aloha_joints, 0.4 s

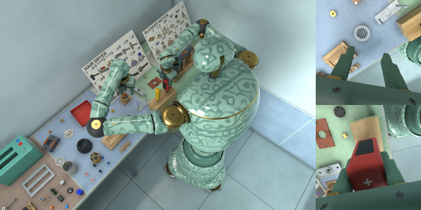R joints 102 6 -90 110 -121 108 -29, 350 39 982, 0 0 -100, -99 -14 0, 42. L joints 109 64 -85 123 144 -123 61, 400 280 1047, 0 0 -100, -66 -75 0, 46. Torso joints 297. Base. Camera -239 529 2029, 41 -29 -86, -63 -78 -4
[1.896, 1.125, -1.488, 2.152, 2.509, -2.145, 1.073, 0.42, 1.788, 0.110, -1.578, 1.915, -2.114, 1.887, -0.510, 0.38, 0.297, 0.000, 0.000, 0.000]

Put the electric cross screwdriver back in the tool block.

[1.869, 1.214, -1.478, 2.161, 2.491, -2.151, 1.004, 0.17, 1.788, 0.110, -1.579, 1.917, -2.115, 1.887, -0.508, 0.53, 0.297, 0.000, 0.000, 0.000]
